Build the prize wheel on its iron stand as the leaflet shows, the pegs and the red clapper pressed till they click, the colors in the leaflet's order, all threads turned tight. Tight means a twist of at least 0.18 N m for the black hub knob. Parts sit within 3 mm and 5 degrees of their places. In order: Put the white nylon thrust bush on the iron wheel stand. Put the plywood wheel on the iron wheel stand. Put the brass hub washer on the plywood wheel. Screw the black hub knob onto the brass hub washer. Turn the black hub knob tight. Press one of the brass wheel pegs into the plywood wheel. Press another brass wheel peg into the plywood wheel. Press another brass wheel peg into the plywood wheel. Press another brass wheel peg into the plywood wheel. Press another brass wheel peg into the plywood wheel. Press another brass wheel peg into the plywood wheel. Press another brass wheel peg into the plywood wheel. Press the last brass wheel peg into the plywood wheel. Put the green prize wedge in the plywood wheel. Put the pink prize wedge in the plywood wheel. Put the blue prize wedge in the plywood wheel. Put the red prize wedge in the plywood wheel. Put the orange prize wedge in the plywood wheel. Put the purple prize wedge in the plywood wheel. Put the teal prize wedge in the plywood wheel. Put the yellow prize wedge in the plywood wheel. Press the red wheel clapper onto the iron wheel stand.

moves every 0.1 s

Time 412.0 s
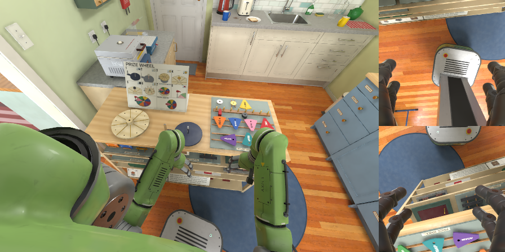C553 R562658306500600501407500537096t518442647i518554647m482554647r482446647e558621234 L487676315500600500598500480126t518574647i518426647m482426647r482574647e458631251 E521553

Rt500506500i500488500m500488500r500512500 L491554498500483500500
Rt500507500i500489500m500489500r500511500 L493554503500482500500
Rt500508500i500489500m500489500r500511500 L489553506500482500500
Rt500509500i500488500m500488500r500512500 L483550507500482500500
Rt500509500i500488500m500488500r500512500 L474545507501482500500
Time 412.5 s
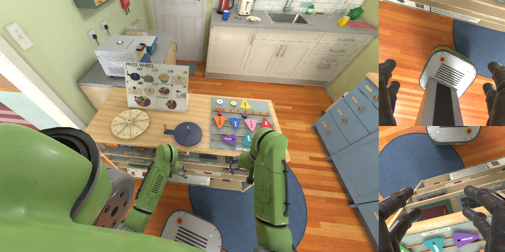C553 R562658306500600500407500537068t518454647i518538647m482538647r482462647e558621234 L480703316500600499599500512126t518574647i518426647m482426647r482574647e459640245 E521553

Rt500509500i500488500m500488500r500512500 L466540508501482500500
Rt500508500i500495500m500495500r500505500 L459534507501482500500
Rt500511500i500495500m500495500r500505500 L455528506500482501500
Rt500512500 L454525503500482501500
Rt500508499i500486497m500486497r500514497 L453525499500483501500
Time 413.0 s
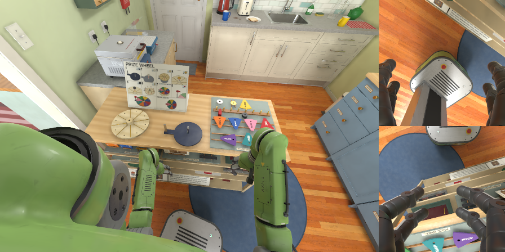C553 R562658306500600501407500537043t518469647i518529647m482529647r482471647e558621234 L457719319502600500590499544126t518574647i518426647m482426647r482574647e467643245 E521553

Rt500501500i500499500m500499500r500501500 L453524494501483502500
Rt500503499i500497499m500497499r500503499 L454523487500482502500
Rt500501500i500506501m500506501r500494501 L455522482500482501500
L455521480500483501500
L457521479500485502500
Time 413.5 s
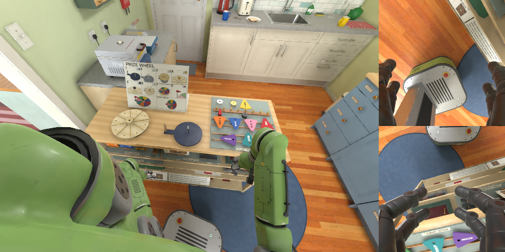C553 R562658306500600501407500537039t518472646i518527646m482527646r482473646e558621234 L435729312502600501574498568126t518574647i518426647m482426647r482574647e475645250 E521553

L460520479499488502500
L469515483499492502500
L478510489499495502500
L489506494
hold
